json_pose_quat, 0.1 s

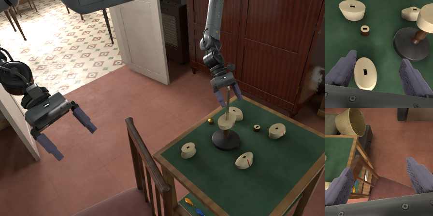R 531 -304 390, 67 30 -68, 41 -91 0, 94. L 381 348 99, 74 -8 -67, -10 -99 0, 77. Base. Camera 1032 -280 820, -71 31 -63, 49 86 -12
{"right": {"position": [0.531, -0.304, 0.390], "rotation": [0.085, -0.896, -0.193, -0.391], "gripper": 0.094}, "left": {"position": [0.381, 0.348, 0.099], "rotation": [0.021, 0.913, -0.047, 0.405], "gripper": 0.077}, "base": [0.000, 0.000, 0.000]}

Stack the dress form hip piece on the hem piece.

{"left": {"position": [0.366, 0.355, 0.090], "rotation": [-0.011, 0.916, 0.025, 0.400]}}
